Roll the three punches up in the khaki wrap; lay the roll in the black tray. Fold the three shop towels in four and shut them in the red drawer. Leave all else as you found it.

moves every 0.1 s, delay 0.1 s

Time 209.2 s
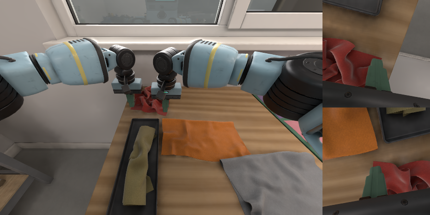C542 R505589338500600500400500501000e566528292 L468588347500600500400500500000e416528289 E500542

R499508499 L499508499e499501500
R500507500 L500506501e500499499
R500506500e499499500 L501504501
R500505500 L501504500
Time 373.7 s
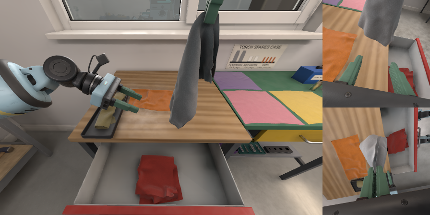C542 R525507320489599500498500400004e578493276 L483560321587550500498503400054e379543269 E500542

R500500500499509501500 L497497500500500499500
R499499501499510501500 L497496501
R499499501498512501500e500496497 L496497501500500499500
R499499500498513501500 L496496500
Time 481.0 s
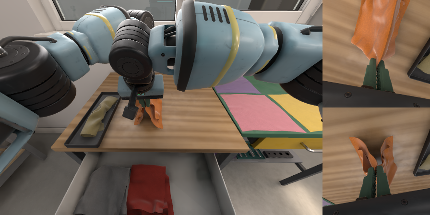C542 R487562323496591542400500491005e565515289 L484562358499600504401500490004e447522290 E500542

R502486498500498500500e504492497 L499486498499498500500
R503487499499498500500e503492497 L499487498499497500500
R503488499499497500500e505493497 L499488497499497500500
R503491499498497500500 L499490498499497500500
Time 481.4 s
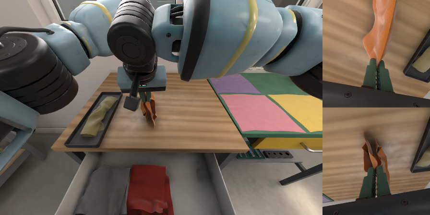C542 R488557322495591541401500488005e567512288 L483557357499600502401500486004e449520289 E500542

R504492500498495500500 L498492497498495499500
R506492501498493500500 L497493496498492499500
R509493501497490499500 L496493495498489499500
R511494501496487499500 L495493493497487499500
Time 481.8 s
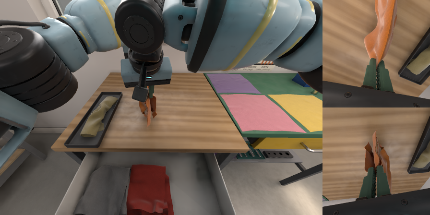C542 R491554322492593537403500477005e571512287 L482554355501600500403500475003e449518289 E500542

R512494501496485499500 L494494493496484498500
R513495501496483499500 L494495493496483498500e489495499
R514495502496482499490 L494496492496482498500e485494499
R514495502497481498500 L494496491496481498500
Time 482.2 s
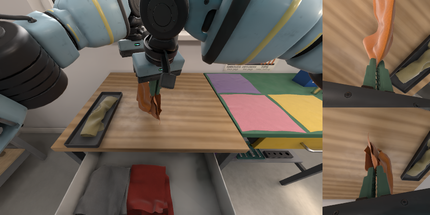C542 R497551323485595528411499454005e578514287 L480551352504600494413501452003e444516289 E500542

R513497502498481498500 L496497491496482498500
R512498502498482498500 L497497491497483498500
R511499502498484498500 L498499491498484499500
R510499502498485497500e505501499 L499499491498485498500
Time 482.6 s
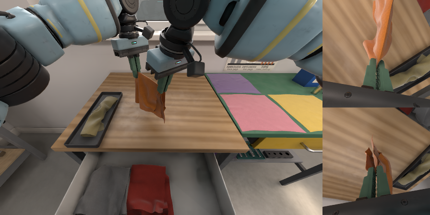C542 R502550324481596520427500432004e583517287 L478550348508599492428500430003e436516289 E500542

R510500503498484497500e504500499 L501500491499485497500
R510500504499484497500 L501500490499484497500
R510500504499484497500 L501500489499484497500
R510500505499483496500 L502500489499483497500
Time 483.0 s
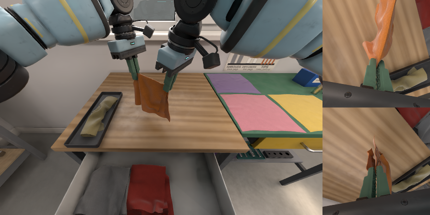C542 R506550325481597513446501416004e584518287 L479550344514599493447501416003e426515288 E500542

R509500506499483496500 L503500488499483496500e478497495
R509500506499483497500 L503500488499484496500e479496494
R509500506499484498500 L503500488499484496500
R509500506500485498500 L503500489498485496500
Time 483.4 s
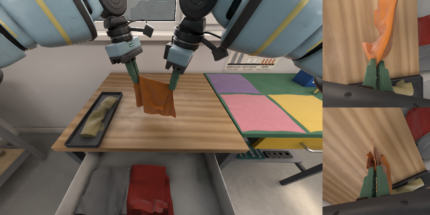C542 R511550328483598507469501405004e584519288 L480550339521598496469502405003e417515286 E500542

R508500506500485498500 L503499489498486495500
R507500505499486497500 L503500490499487496500
R506500505499488498500 L503500491499488497500
R506500505499490498500 L503500492499489497500
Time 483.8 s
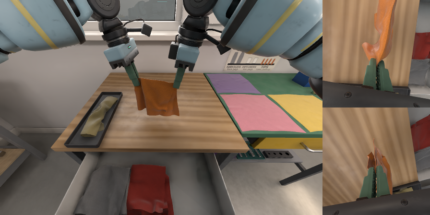C542 R514550331485599502491501400004e583520288 L481550334528596499491501400003e411515284 E500542

R505500504500492499500 L502500494499491497500
R503500502500493499500 L501500495499494497500
R502500501 L501499497499497498500
L500500499
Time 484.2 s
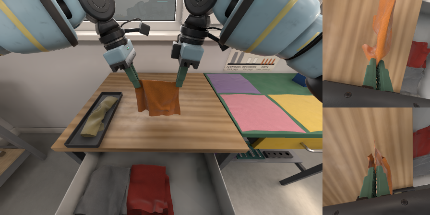C542 R515550332486599500499500400004e582520289 L482550332531595500499500400003e408515283 E500542

hold
hold
hold
hold
hold
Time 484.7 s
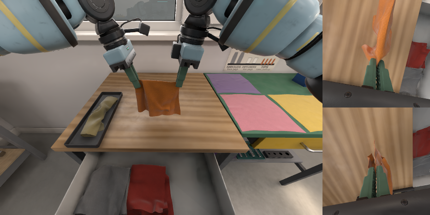C542 R515550332486599500499500400004e582520289 L482550332531595499499500400003e408515283 E500542

hold
R500500500500499500500
hold
hold
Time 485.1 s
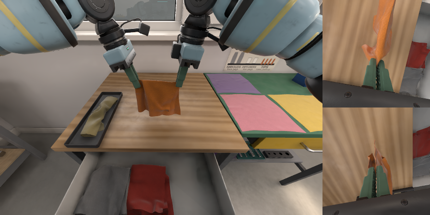C542 R515550332486599500500500400004e582520289 L482550332531595499499500400003e408515283 E500542

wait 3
B499500500
B494496500
B486489500
B476481500
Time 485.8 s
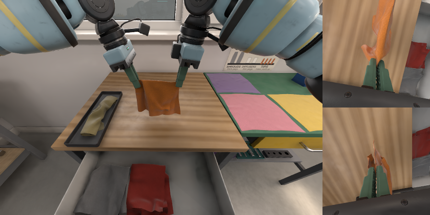C542 R515550331487599500500500400004e581520289 L482550332531595499499500400003e407515283 E500542

B467474500
B462470500
B460469500
B461470500
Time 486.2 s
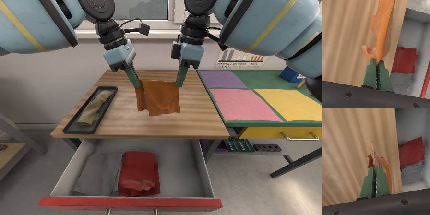C542 R515550332486599500500500400004e582521289 L482550332531595500499500400003e408515283 E500542

L499500500500499500500 B466473500
B472478499
L499501502 B480485499
B491493500
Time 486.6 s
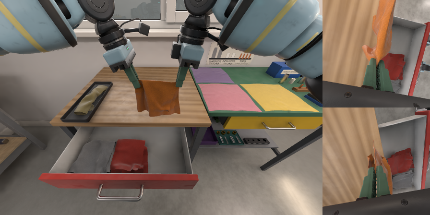C542 R515550332486599501500501400004e581521290 L482550332531595500500500400003e407515284 E500542

R499501502
hold
hold
hold
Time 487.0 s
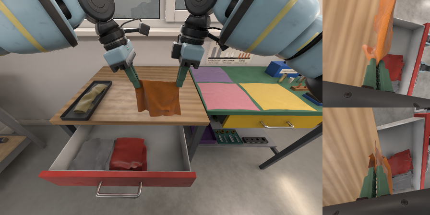C542 R515550332486599500500500400004e582520288 L482550332531595500500500400003e408515282 E500542

hold
hold
hold
hold
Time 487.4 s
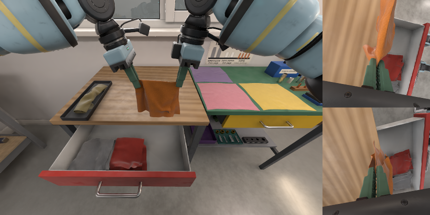C542 R515550332486599500500500400004e582521289 L482550332531595500500500400003e408515283 E500542

hold
hold
hold
hold
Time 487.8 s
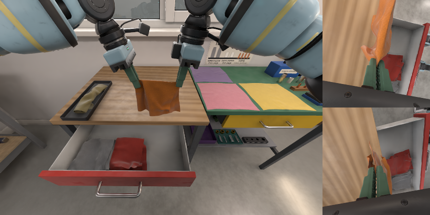C542 R515550332486599500500500400004e582521289 L482550332531595500500500400003e408515283 E500542

hold
hold
hold
hold
